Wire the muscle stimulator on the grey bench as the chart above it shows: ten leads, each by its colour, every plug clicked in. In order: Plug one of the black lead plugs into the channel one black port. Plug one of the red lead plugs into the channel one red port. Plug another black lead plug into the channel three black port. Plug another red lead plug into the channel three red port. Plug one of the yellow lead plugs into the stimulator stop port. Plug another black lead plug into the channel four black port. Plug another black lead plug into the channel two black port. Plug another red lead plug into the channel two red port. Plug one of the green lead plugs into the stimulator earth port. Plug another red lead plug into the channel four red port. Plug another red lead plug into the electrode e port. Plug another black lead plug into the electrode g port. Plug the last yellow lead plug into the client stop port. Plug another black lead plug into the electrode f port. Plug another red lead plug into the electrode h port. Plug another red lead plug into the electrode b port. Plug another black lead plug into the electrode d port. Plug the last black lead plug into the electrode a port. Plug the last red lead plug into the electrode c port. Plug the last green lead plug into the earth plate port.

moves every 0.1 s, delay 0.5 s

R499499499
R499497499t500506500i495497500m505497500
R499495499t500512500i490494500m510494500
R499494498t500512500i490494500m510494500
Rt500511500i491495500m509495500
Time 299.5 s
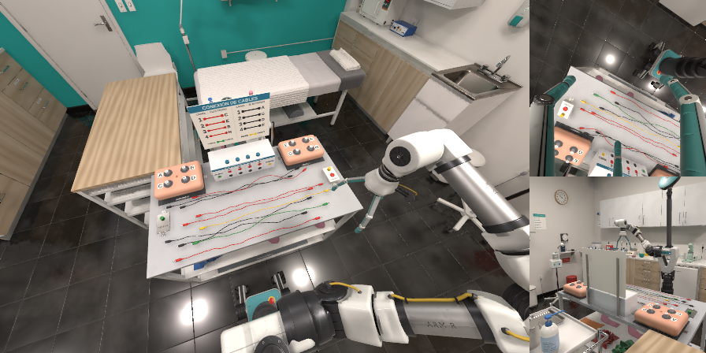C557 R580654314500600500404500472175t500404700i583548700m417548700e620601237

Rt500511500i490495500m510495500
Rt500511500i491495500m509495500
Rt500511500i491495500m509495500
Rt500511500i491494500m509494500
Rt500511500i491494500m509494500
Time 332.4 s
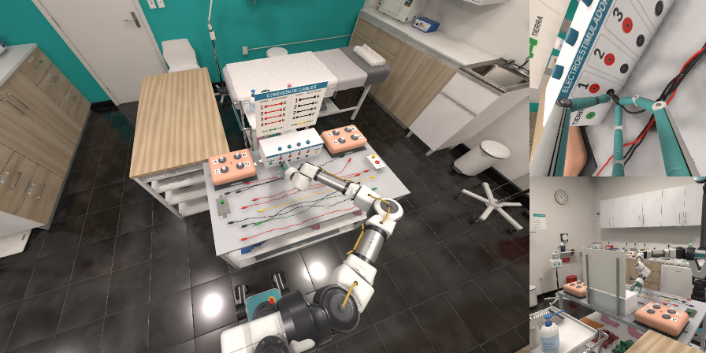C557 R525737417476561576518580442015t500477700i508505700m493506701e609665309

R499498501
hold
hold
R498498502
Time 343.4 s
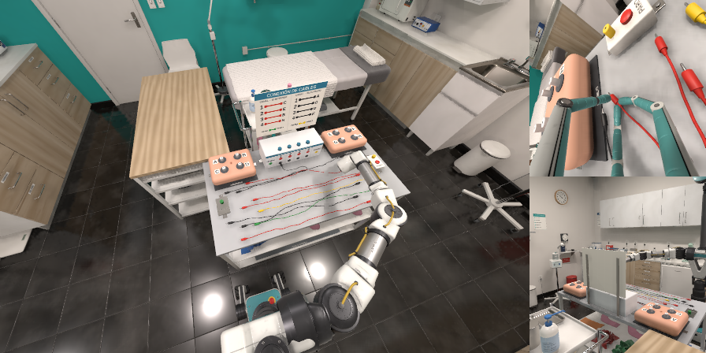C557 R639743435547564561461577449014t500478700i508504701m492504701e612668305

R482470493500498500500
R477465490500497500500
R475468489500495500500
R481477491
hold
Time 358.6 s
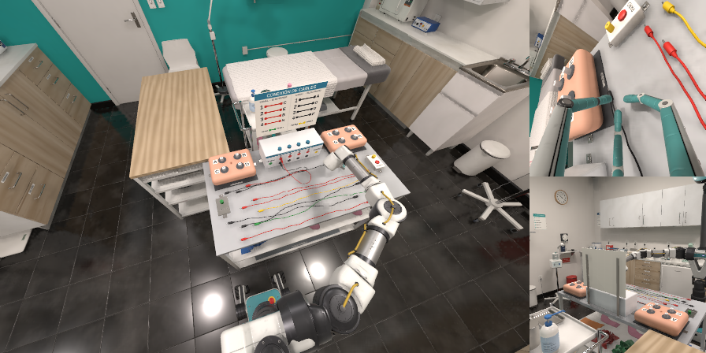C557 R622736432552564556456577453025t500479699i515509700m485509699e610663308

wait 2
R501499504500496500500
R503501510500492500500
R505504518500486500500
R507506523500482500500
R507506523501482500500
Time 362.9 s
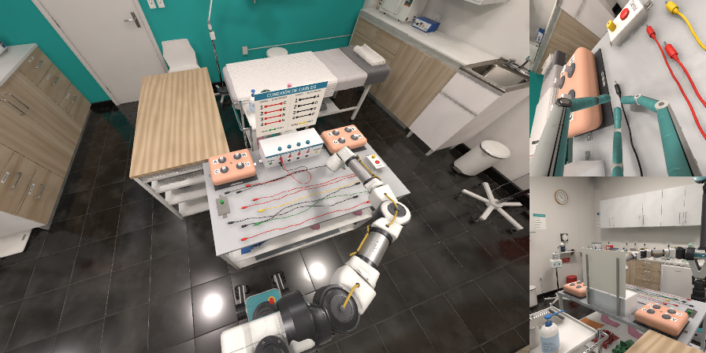C557 R623736431550565558458576451020t500478699i512506699m489506699e612663305

R501434490
R502434489
R502436488
R502443489e505485493
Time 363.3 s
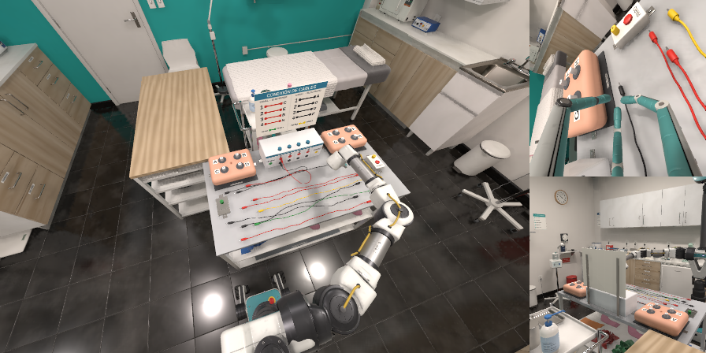C557 R623727430550564558458576451020t500478699i512506699m489506699e614661303

R502452489
R501464492
R501476494
R501486496
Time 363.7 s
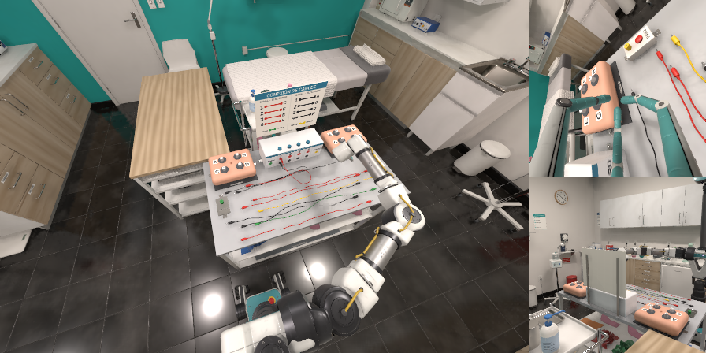C557 R624707427549565558458576451020t500478699i512506699m489506699e617656300

R500492497
hold
hold
hold
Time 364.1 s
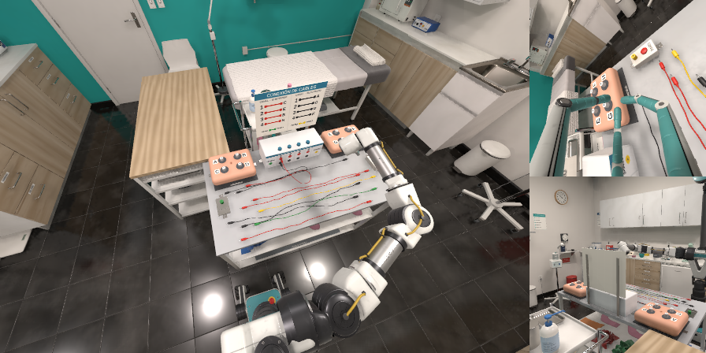C557 R625694425549565558458576451020t500478699i512506699m489506699e619652298

hold
B500497500
B501485500
B503471500
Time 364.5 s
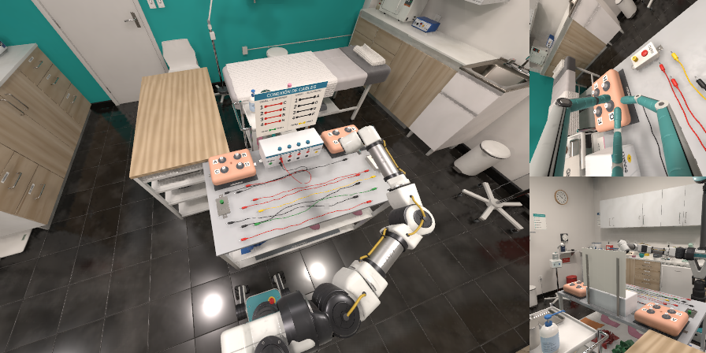C557 R625692424550565558458576451020t500478699i512506699m489506699e619652297

B504460500
B504457500
B503461500
B502474500
B501490500
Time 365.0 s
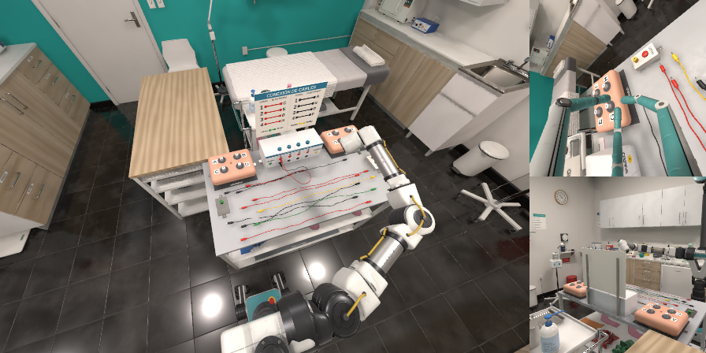C557 R627691425550564558459577451020t500478699i512506699m489506699e625652299

hold
hold
hold
R502501499
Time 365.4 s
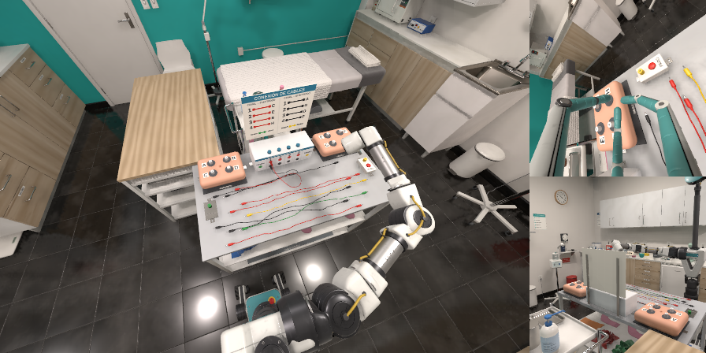C557 R626694424549565558457576451020t500478699i512506699m489506699e619652297

hold
hold
hold
hold
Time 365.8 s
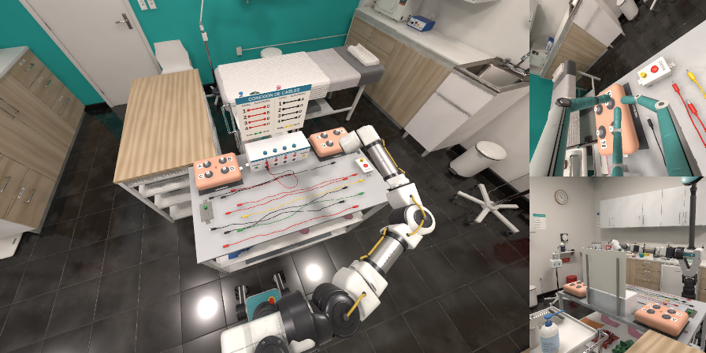C557 R623691424550564558458577451020t500478699i512506699m489506699e618651297

hold
hold
hold
hold
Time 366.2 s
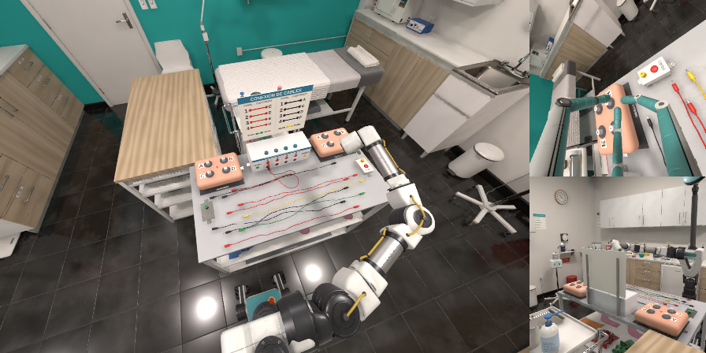C557 R625692424550565558458576451020t500478699i512506699m489506699e619652297

R498498498500501500500
R494498498500503500500
R485498497499508499500e487502515
R474500494499514499500e478508526
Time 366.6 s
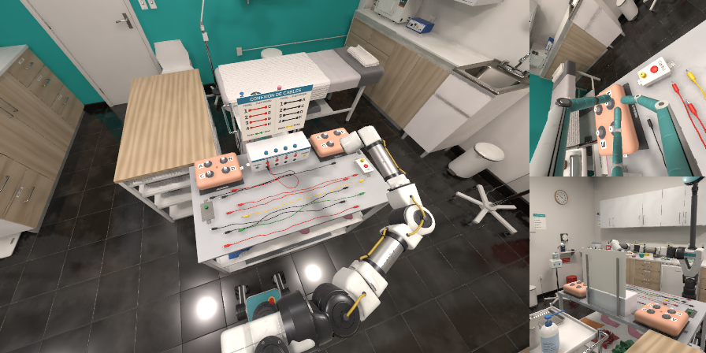C557 R625692424550565558458576451020t500478699i512506699m489506699e619652297

R463502490499521499500e469512534
R456506485499525499500e462517539
R454508481500527499500e460520537
R456510478501526500500e460522535
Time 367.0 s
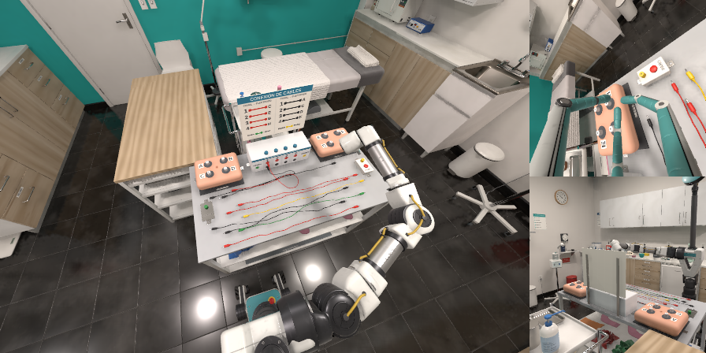C557 R623692424552565556456576452020t500478699i512506699m489506699e617651299

R464510479501522500500e468521525
R476507484501515500500e477515518
R487503490
hold
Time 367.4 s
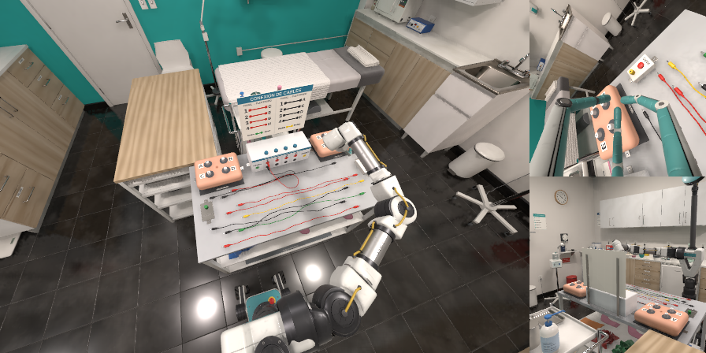C557 R612694419564565541447576463020t500478699i512506699m489506699e607655309

hold
R499498498500501500500
hold
hold
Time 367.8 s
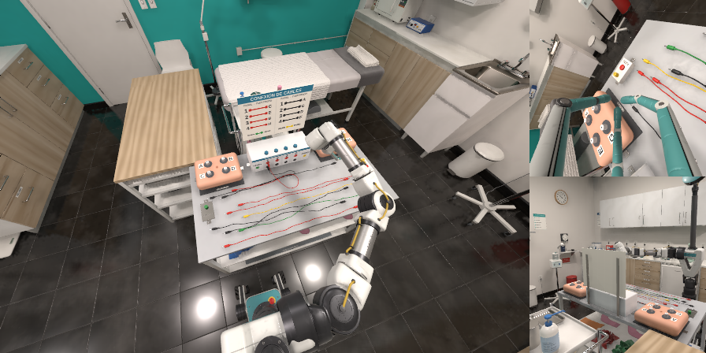C557 R604697413571564529440576476020t500478699i512506699m489506699e600660316

R499502501
R498508504e495498503
R496521509e491497506
R495533514e486497509
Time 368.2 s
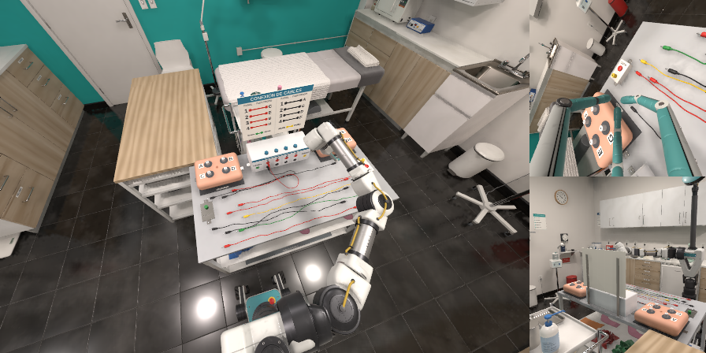C557 R603697412571564528440576476020t500478699i512506699m489506699e599661316

R494545519e480502512
R494553521e476510514
R494555519
R494555517
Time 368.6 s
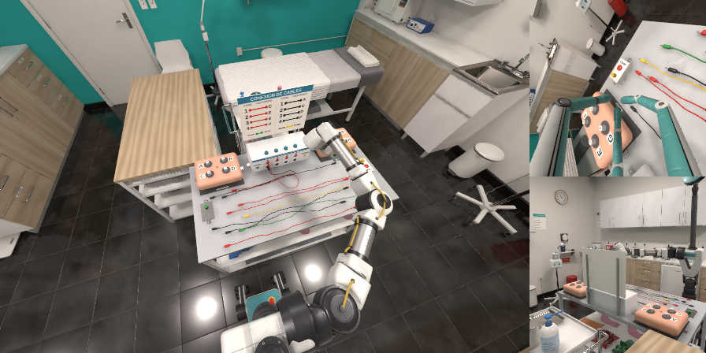C557 R603700414571564528440576477020t500478699i512506699m489506699e598660317

R495551513
R496544510
R498533506
R498522503
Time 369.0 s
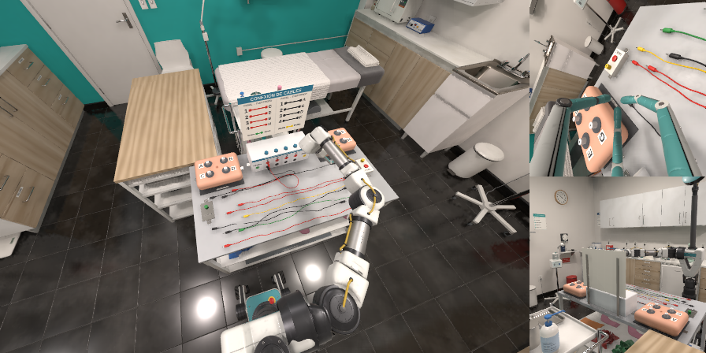C557 R601717421572564527440577477020t500478699i512506699m489506699e591662321

R499513500
hold
hold
hold
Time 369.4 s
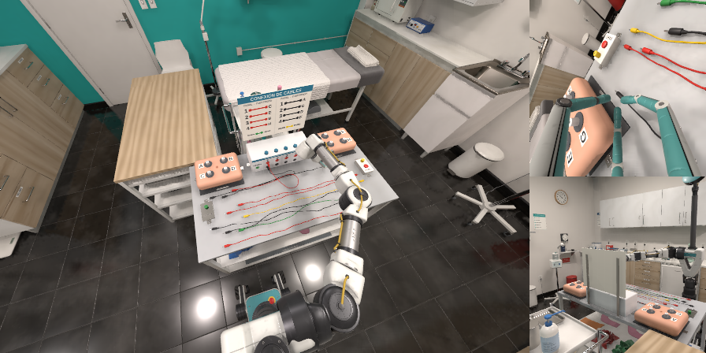C557 R600732425571564527440577476020t500478699i512506699m489506699e585669324

hold
hold
hold
hold
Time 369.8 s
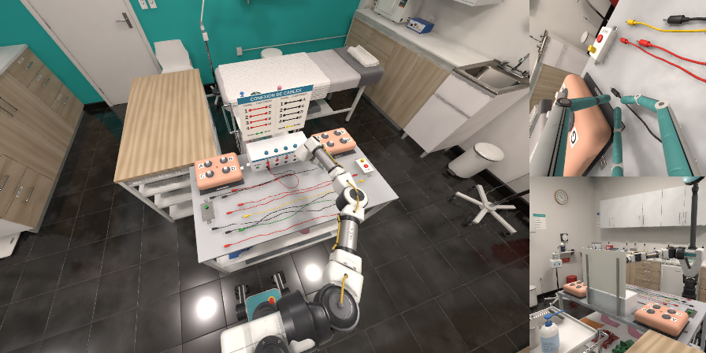C557 R600736426571564528440576476020t500478699i512506699m489506699e584670324

R500498499
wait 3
R504500500
R509502502
R516506504
R521508507
R521510507
R518510506
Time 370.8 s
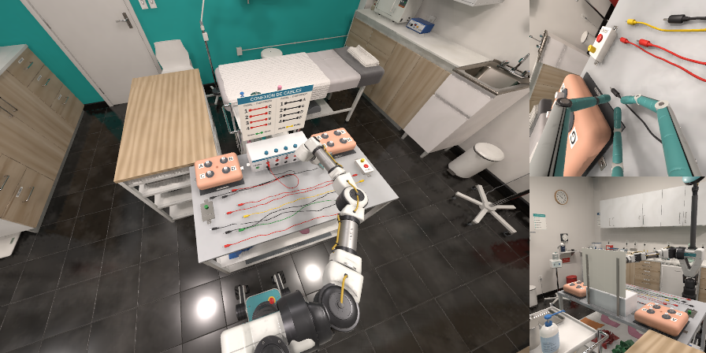C557 R600736426571564528440576476020t500478699i512506699m489506699e584670324

R512510503501500500500
R507509501
R503507500
R500505499
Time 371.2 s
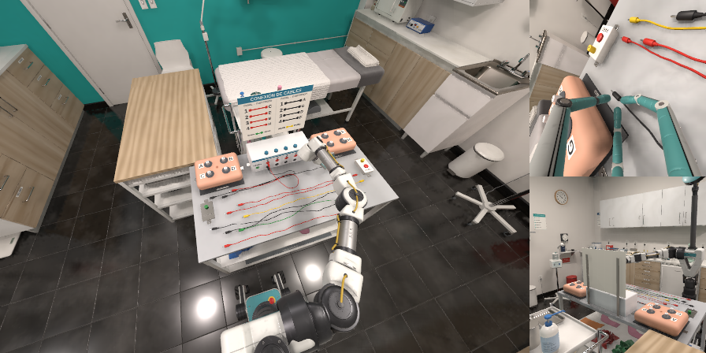C557 R606739428571565527440576476020t500478699i512506699m489506699e583672324

hold
R499500498
Ri499502501m500502501
Ri499504501m500503501
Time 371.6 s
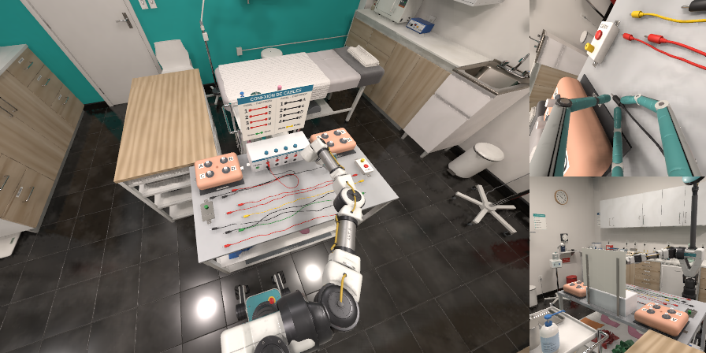C557 R610743430571564528440576477020t500478699i512506699m489506699e582673325

Ri499505501m500505501
Ri499506501m501506501
Ri500506501m500506501
R500499499m500506501
hold
R499499498
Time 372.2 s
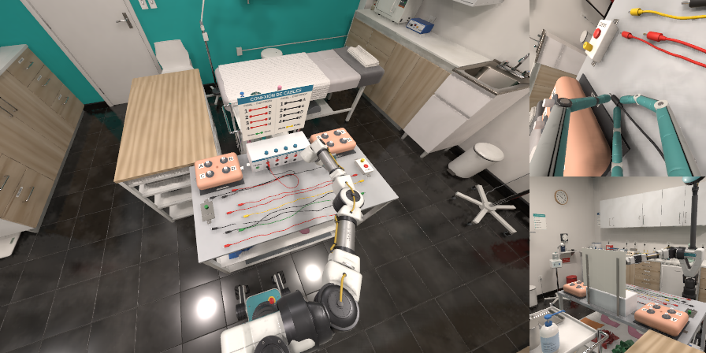C557 R610743430571564528440577477019t500478699i511506700m488506700e582674325

R499499498
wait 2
Ri497498501m503498501
Ri498497501
Rm502497501
Ri495497499m505497499
Ri493498498m507498498
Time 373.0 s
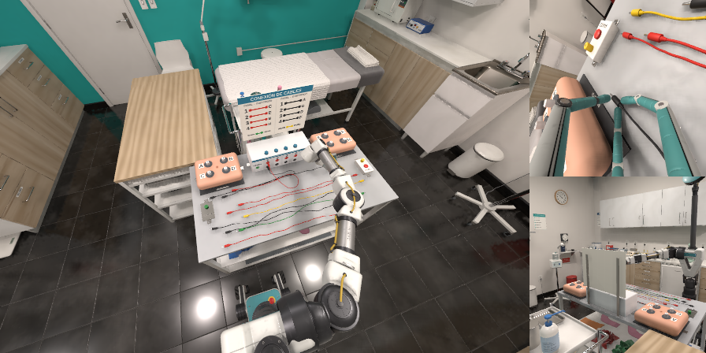C557 R610743430571564528440577477020t500478699i511507700m488507700e582674325

Ri492498497m509499497
Ri491500497m509500497
Ri490501497m510501497
hold
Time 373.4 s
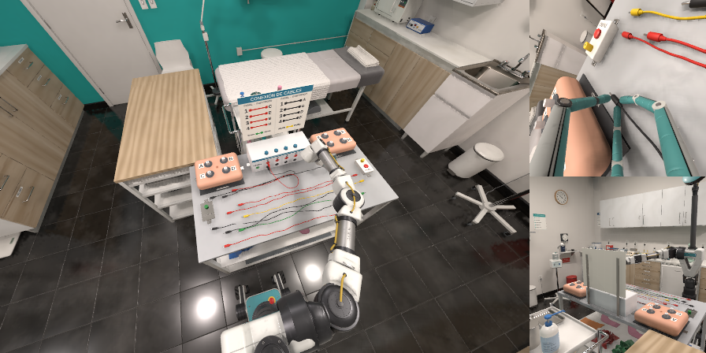C557 R610743430571564528440577477017t500478699i510504701m490504701e582674325

hold
Ri492499497m508499497
hold
R499497498
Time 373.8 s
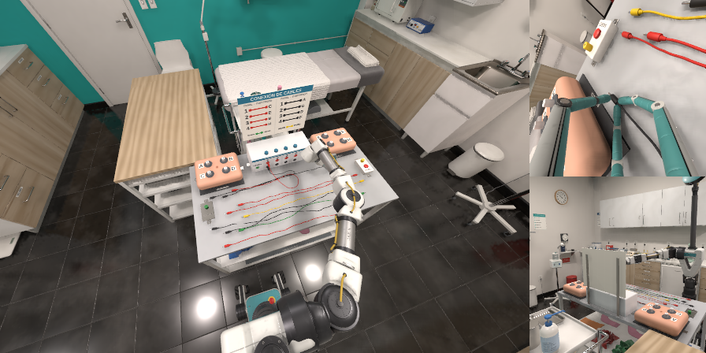C557 R610743430571564528440576477014t500478699i508504700m492504700e582674325

R499494498
R497486496500499500500
R492473491500497500500
R488466487500494500500
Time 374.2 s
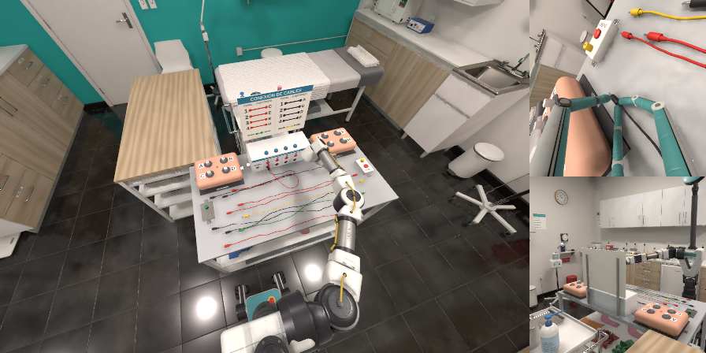C557 R610743430571564528440577477014t500478699i508504700m492505700e582674325

R486466485500490500500
R487474487500490500500
R492484491
hold
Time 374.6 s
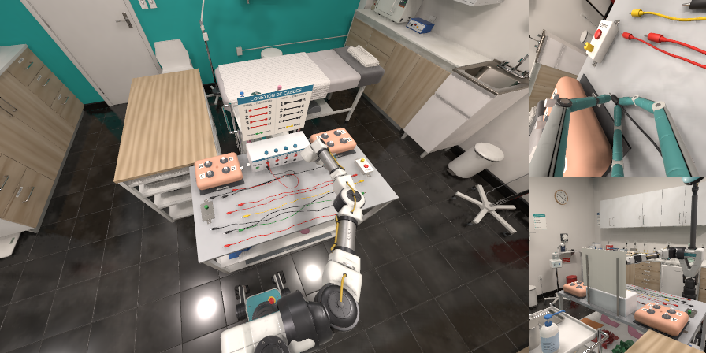C557 R609741429571564528440577477014t500478699i508504700m492505700e585672324

R498496498
hold
hold
hold
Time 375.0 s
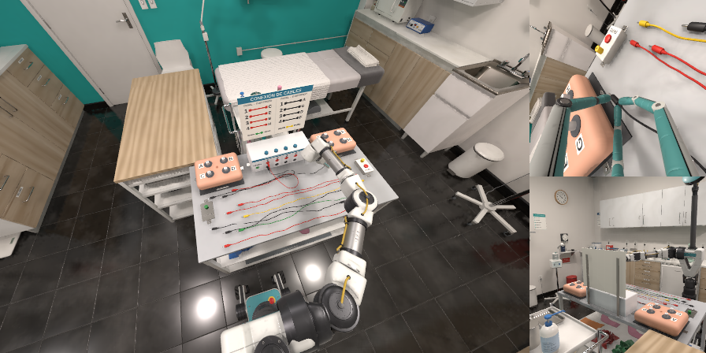C557 R605732426568564535443577471014t500478699i508504700m492505700e594668319

hold
R496495497500497500500
R492490494500494500500
R484483489500488499500
R476477485500483499500
R469474482500478500500
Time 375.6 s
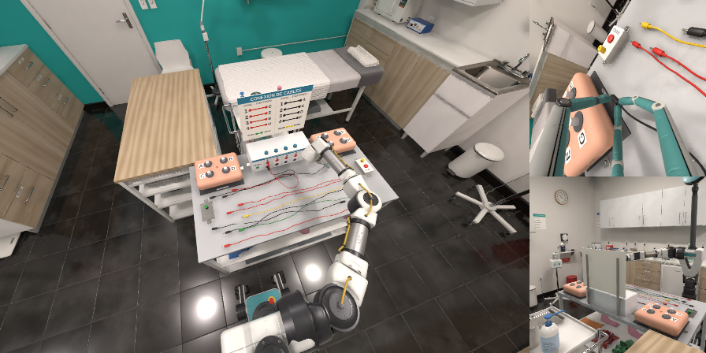C557 R604731426567564536443576470014t500478699i508504700m492505700e594668319

R465474481500476500500
R461476481500475500500
R459478482500474500500
R457481483500474500500
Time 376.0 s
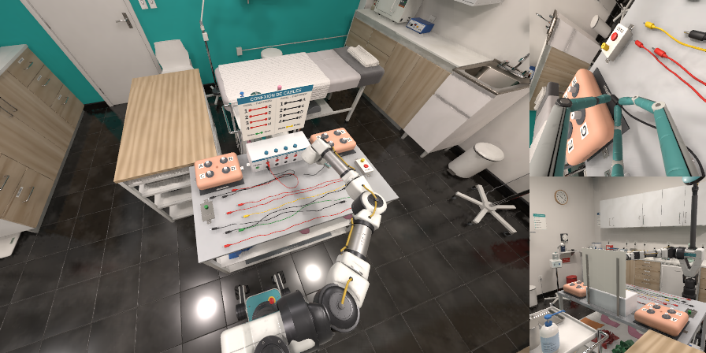C557 R600727424563564543447577464014t500478699i508504700m492505700e600666315

R457484483500474500500
R456488485500474500500
R455492486500474501500e513496486
R454497487500474501500
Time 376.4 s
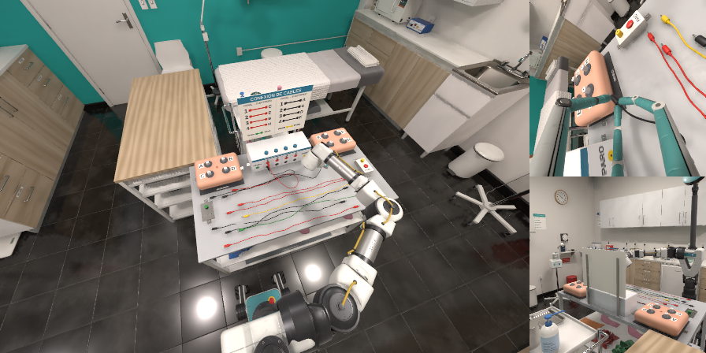C557 R587719420549564559459577451014t500478699i508504700m492505700e610664308

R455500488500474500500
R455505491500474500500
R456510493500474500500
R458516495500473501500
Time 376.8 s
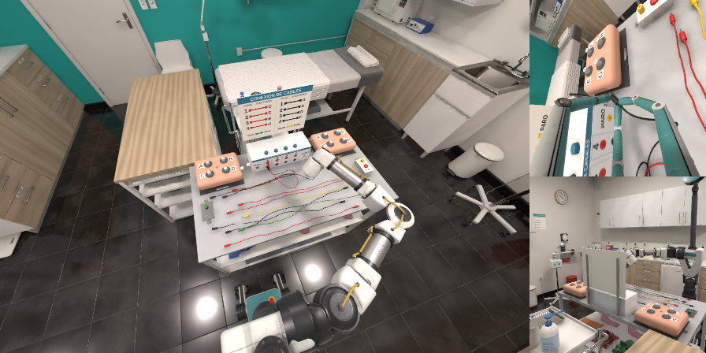C557 R571715416530564571476577441014t500478699i508504700m492505700e615663303

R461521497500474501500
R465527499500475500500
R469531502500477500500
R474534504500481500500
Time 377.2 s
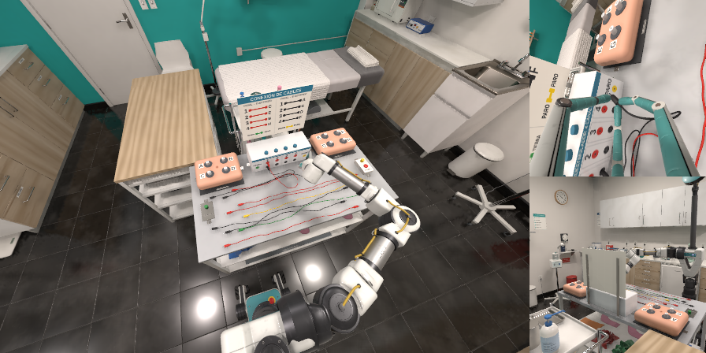C557 R555717413508564576494577436014t500478699i508504700m492505700e618663300

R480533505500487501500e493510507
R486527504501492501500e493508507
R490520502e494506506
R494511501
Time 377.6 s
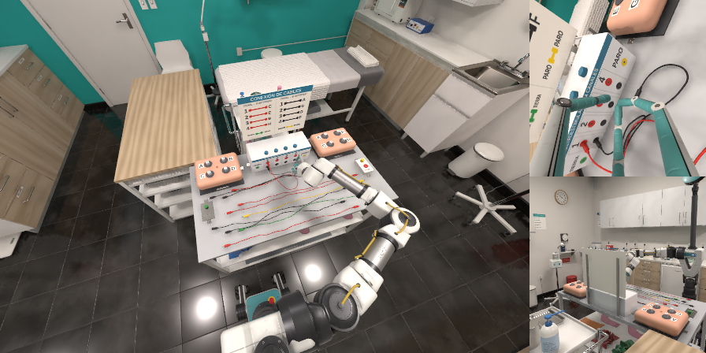C557 R542726413486565575512576437011t500478699i505504699m495504699e618666300

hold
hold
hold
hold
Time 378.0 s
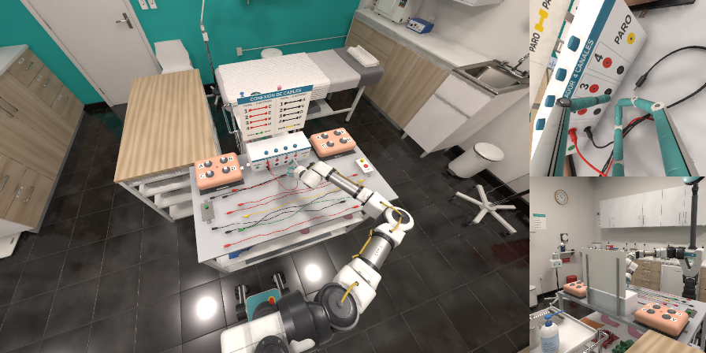C557 R536735415477564573519577439011t500478699i505504699m495504699e616668301

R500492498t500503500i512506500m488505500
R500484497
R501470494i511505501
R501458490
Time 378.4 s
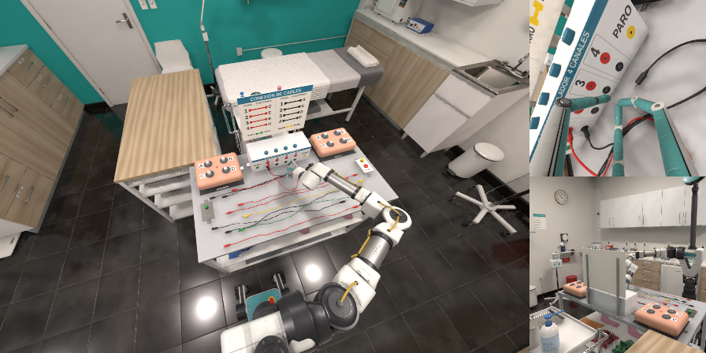C557 R535737415477564573519577439011t500478699i505504699m495504699e615669302

R503448484
R505442480
R506441476
R507441473
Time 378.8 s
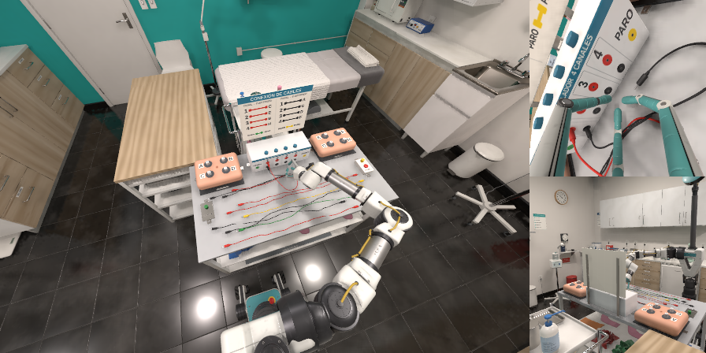C557 R536733415477564573519577439025t500481699i516509699m484509699e616668301

R507446472
R507451473
R506458476e511489484
R505465479
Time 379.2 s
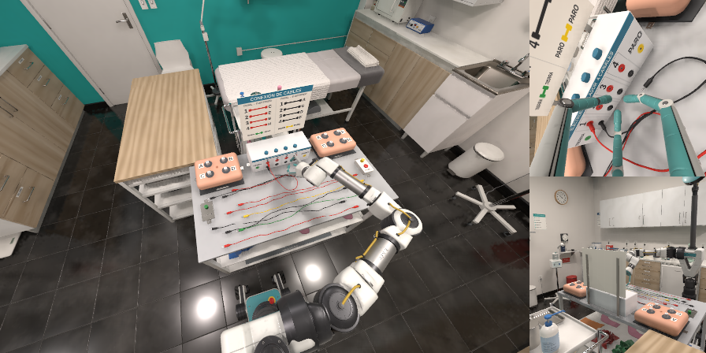C557 R537716409477564574519577439026t500481699i517510699m483509699e621663296

R504474484
R502482488
R501489493
hold
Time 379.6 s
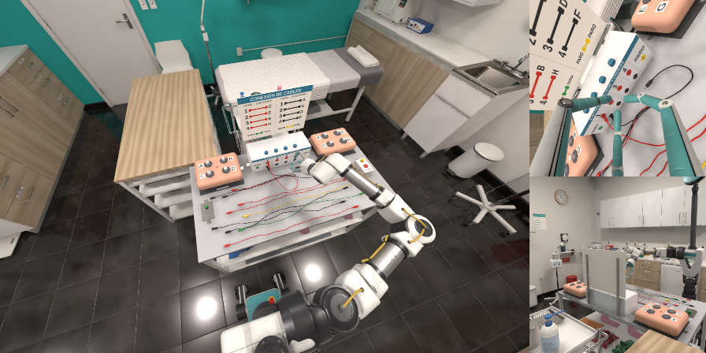C557 R540699401477564573519577439026t500481699i517510699m483509699e625660291

hold
hold
hold
hold
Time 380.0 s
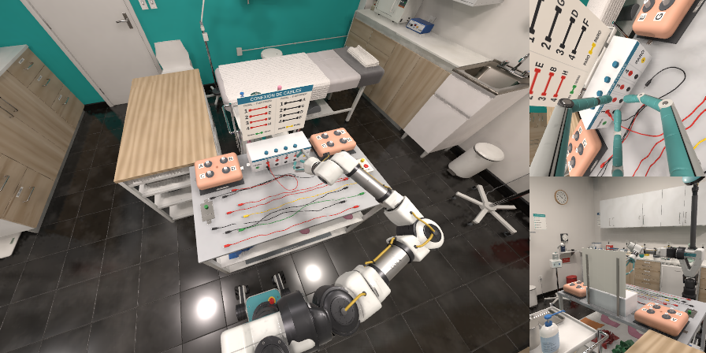C557 R541692397477564573519577439026t500481699i517510699m483509699e627658288

hold
R499499499
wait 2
R499499499 B501497500
B504487500
B509474500
B513462500
B516452500
